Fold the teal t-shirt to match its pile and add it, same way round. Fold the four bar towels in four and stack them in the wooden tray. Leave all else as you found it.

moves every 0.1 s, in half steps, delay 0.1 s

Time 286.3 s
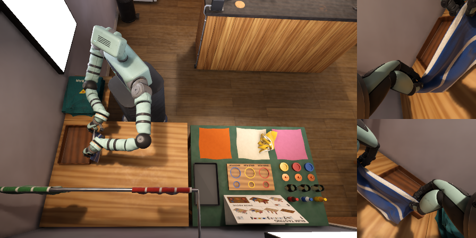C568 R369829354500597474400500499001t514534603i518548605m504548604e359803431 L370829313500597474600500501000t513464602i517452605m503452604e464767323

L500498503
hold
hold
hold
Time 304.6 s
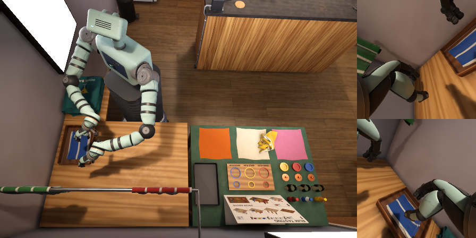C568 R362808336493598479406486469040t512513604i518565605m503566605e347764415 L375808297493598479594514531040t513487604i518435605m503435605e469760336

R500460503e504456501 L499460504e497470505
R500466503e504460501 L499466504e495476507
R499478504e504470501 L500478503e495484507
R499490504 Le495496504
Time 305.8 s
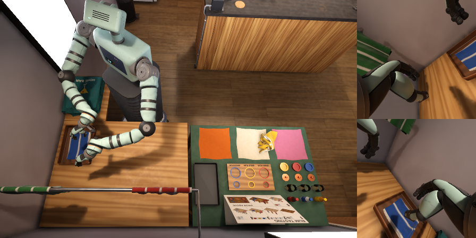C568 R359796336492597479408485465041t512513604i518566605m503566605e343752417 L376793297491597480590517540041t513487604i518434605m503434605e471750337

R475448514500488503500i500501500 L510414500503474510500t500501500i500499500
R472450515500488503500t500499500i500501500m500501500 L508412499505472511500t500501500i500499500m500499500
R472450515499488504500i500501500 L505412496505472511500t500501500
R474450516501488506500t500499500i500501500m500501500e465472515 L502412497503472510500t500501500i500499500m500499500
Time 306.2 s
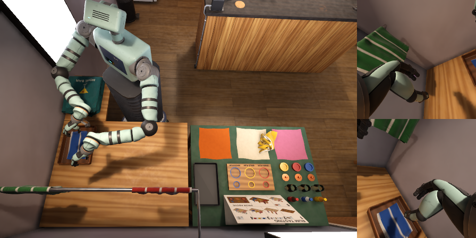C568 R354786339491597478412482456042t512512604i518567605m503567605e335748421 L377774296487597481578522558043t512488604i518433605m503433605e473744335

R474450516501488506500i500501500e468472514 L502412497503472510500t500501500
R474450516499488504500e468476517 L502412497502472511500
R474452516499488504500e467472518 L500412497501474513500
R473452518501486506500e469474520 L498412499498474513500
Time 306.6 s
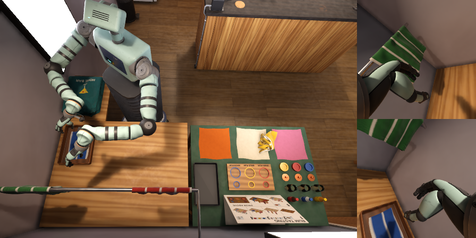C568 R349777341490597477416479449043t512511604i518567605m503568605e329744424 L378758294484597480564526572044t512489604i518433605m503433605e472738334

R472450519500484507500e469478522 L496410499495472514500
R472450522499484509500e467474526 L492408497492472514500
R472452522499484509500 L488410496492474514500
R472454522501484508500 L485412497494474513500
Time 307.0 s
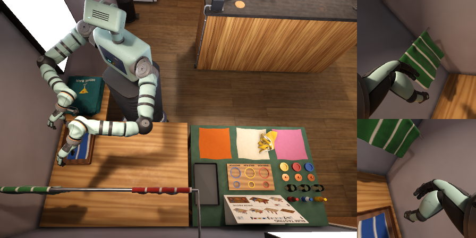C568 R342767345487596475425474440043t512511604i518568605m503568605e321738429 L377739293478594472545535582044t512489604i518432605m503433605e468730333

R472452522501484508500 L486414495492472514500
R473454520500484507500 L486420492492474514500
R474458519499484509500 L489426485492474514500
R476460517497484510500 L490434476492476514500
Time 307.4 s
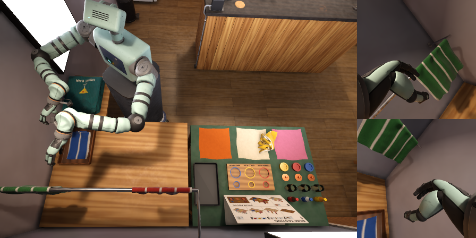C568 R336757349484595474435470431043t512511604i518568605m503568605e315733436 L373721290475590463523542588044t512489604i518432605m503433605e459723334

R478462517497484510500 L490440459491478513500
R480464515497484510500 L489448443490478510500
R485472511497486508500 L492460445493482507500
R490480507498490506500 L496474458494488505500
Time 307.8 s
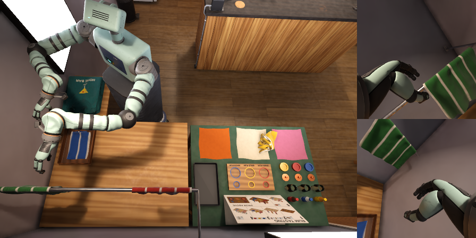C568 R331749351480593470446464424043t512511604i518568605m503568605e310729443 L371709279474585455504548588044t512489604i518432605m503433605e450717336

R497488505 L501486478495494504500
L503492495
R503496502 L504496501
hold
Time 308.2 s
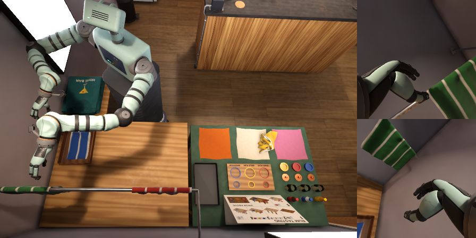C568 R330748352479593468449462422043t512511604i518568605m503568605e309729445 L370706275474584452500550587044t512489604i518432605m503433605e446714337

hold
hold
hold
L502498504
hold
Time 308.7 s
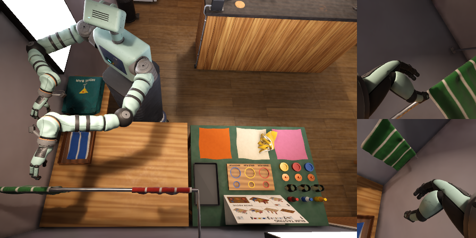C568 R330748352479593469449462422043t512511604i518568605m503568605e309729445 L370707274474584451500550586044t512489604i518432605m503433605e446714337

hold
L504498498
L501502491
L500508486
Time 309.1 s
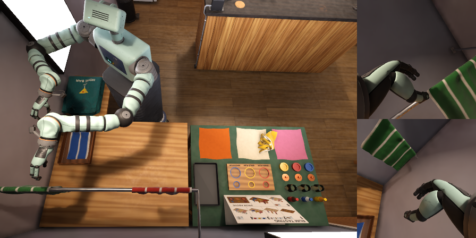C568 R330748352479593468449462422043t512511604i518568605m503568605e309729445 L371707274474584451500550586044t512489604i518432605m503433605e447715337

L501512481
L501516478
L501516478t500499500i500501500m500501500
L501516481
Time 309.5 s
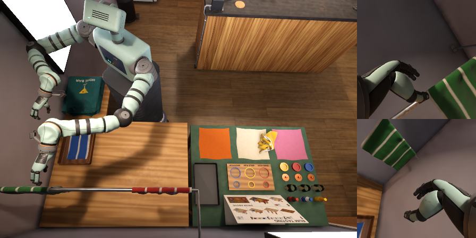C568 R330748352479593469449462422043t512511604i518568605m503568605e309729445 L370711269474584452500550587044t512489604i518432605m503433605e446715337

L500516486
L499516487t501495500i500503500m500502500
L499518487t500498500i500502500
L496520488t500493499i500504499m500503499
